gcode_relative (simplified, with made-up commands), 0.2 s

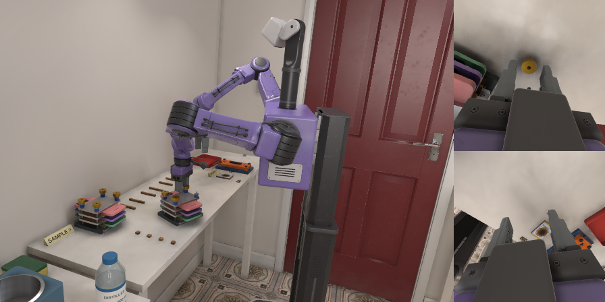R 402 -240 167, 0 0 -100, 61 -79 0, 60. L 433 -21 32, 0 -1 -100, -23 -97 1, 40. Base. Camera 123 1192 566, 11 -96 -27, -99 -13 6

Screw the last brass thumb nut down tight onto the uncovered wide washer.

T2 G91 G1 X0.3 Y0.2 Z-6.6
